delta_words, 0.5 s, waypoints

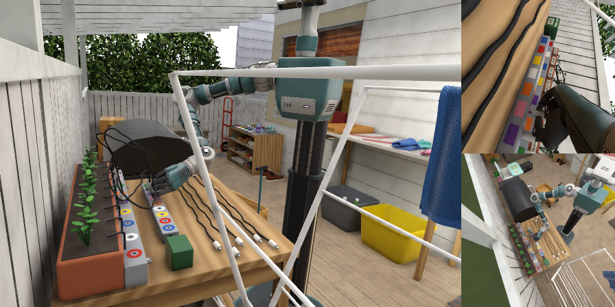R -238 369 865, -89 46 -7, 4 -8 -100, 1, tips 14 34 106, 19 56 109, 7 45 63, -10 43 56, -22 42 51. Base. Camera 421, 2 25 97, 100 -6 0

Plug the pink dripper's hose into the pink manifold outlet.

R right 1 down 14 away 6 tipnear 10 cw 6 tipright 1 close 1t508529478i507472474m500500500r500500500l500500500 B500500500
